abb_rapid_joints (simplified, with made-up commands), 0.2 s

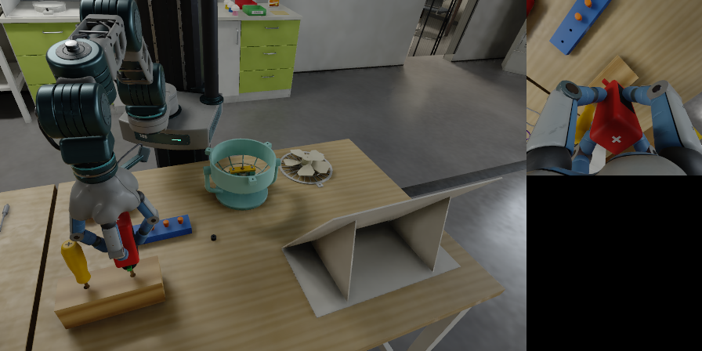R joints -11 -1 35 69 -4 76 -8, 676 145 180, 0 2 -100, 91 42 1, 35, tips 0 -28 156, 29 0 157, 0 26 157, -25 0 157. Torso joints 567. Base. Camera 1036 395 654, -78 -1 -62, -7 99 8
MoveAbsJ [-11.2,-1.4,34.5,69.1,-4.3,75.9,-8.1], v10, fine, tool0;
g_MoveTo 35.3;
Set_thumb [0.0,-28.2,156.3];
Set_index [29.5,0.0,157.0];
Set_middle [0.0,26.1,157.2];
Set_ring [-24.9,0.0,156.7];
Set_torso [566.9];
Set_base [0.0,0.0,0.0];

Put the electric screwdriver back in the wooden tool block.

MoveAbsJ [-11.1,-1.3,34.6,70.3,-5.2,74.5,-7.5], v40, fine, tool0;
g_MoveTo 20.7;
Set_thumb [0.0,-7.6,146.8];
Set_index [-3.5,0.0,139.0];
Set_middle [0.0,-8.0,137.2];
Set_ring [6.3,0.5,138.2];
